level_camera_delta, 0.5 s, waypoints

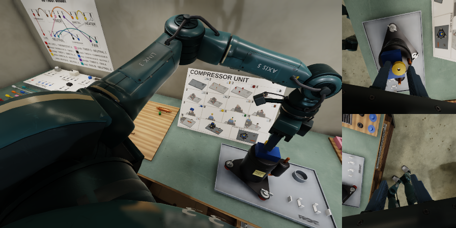R 470 275 -105, -1 100 -1, 12 -1 -99, 48. L 310 356 272, 0 100 0, 70 0 71, 35. Base. Head 48 41. Camera 553, 0 66 75, 100 0 0

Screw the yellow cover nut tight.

R500500500 L500500500500501500465 B500500500
